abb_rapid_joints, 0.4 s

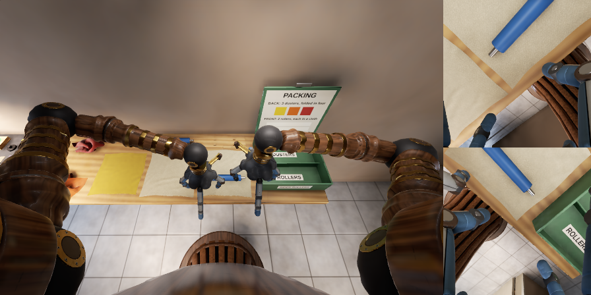R joints 53 69 -107 141 -116 97 0, 404 -136 189, 0 0 -100, -1 -100 0, 117, tips 0 -70 179, 142 0 162, 0 66 179, -146 0 157. L joints 38 78 -121 132 -121 77 11, 404 86 103, 0 0 -100, -1 -100 0, 116, tips 0 67 179, 146 0 157, 0 -69 179, -141 0 162. Torso joints 461. Base. Head 0 56. Camera 108 -1 873, 56 0 -83, 0 -100 0
T_ROB_R: MoveAbsJ [53.5,68.5,-106.7,141.1,-116.3,96.6,-0.4], vmax, fine, tool0;
T_ROB_R: g_MoveTo 116.7;
T_ROB_R: Set_thumb [0.0,-70.4,178.8];
T_ROB_R: Set_index [141.5,0.0,161.5];
T_ROB_R: Set_middle [0.0,65.9,178.6];
T_ROB_R: Set_ring [-146.2,0.0,157.4];
T_ROB_L: MoveAbsJ [38.4,77.9,-121.2,132.5,-121.0,76.7,10.9], vmax, fine, tool0;
T_ROB_L: g_MoveTo 116.2;
T_ROB_L: Set_thumb [0.0,66.6,179.0];
T_ROB_L: Set_index [146.0,-0.2,157.4];
T_ROB_L: Set_middle [-0.1,-69.2,178.9];
T_ROB_L: Set_ring [-140.5,0.0,162.3];
Set_torso [460.6];
Set_base [0.0,0.0,0.0];
Set_head [-0.1,56.0];

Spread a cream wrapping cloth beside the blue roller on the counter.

T_ROB_R: MoveAbsJ [51.7,67.1,-108.3,139.7,-118.6,96.1,0.5], vmax, fine, tool0;
T_ROB_R: g_MoveTo 102.0;
T_ROB_R: Set_thumb [0.0,-61.9,178.9];
T_ROB_R: Set_index [145.7,0.0,157.6];
T_ROB_R: Set_middle [0.0,58.2,178.6];
T_ROB_R: Set_ring [-146.2,0.0,157.7];
T_ROB_L: MoveAbsJ [38.4,77.8,-121.4,132.3,-121.2,76.5,10.9], vmax, fine, tool0;
T_ROB_L: g_MoveTo 101.6;
T_ROB_L: Set_thumb [0.0,58.6,179.0];
T_ROB_L: Set_index [146.5,-0.2,157.7];
T_ROB_L: Set_middle [-0.1,-61.4,178.9];
T_ROB_L: Set_ring [-145.7,0.0,157.0];
Set_base [0.0,-0.1,0.0];
